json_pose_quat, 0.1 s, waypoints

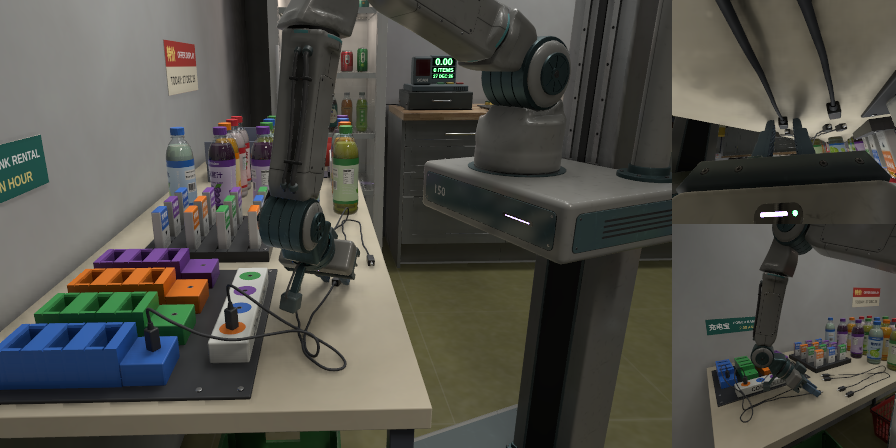R 394 -36 16, -52 -56 -65, 73 -68 0, 25. Base. Camera 706 685 357, -38 -87 -30, -92 40 0
{"arm": {"position": [0.394, -0.036, 0.016], "rotation": [0.168, 0.833, 0.361, -0.384], "gripper": 0.025}, "base": [0.000, 0.000, 0.000]}

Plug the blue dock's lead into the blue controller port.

{"arm": {"position": [0.395, -0.035, 0.017], "rotation": [0.166, 0.833, 0.362, -0.383], "gripper": 0.000}, "base": [0.000, 0.000, -0.001]}
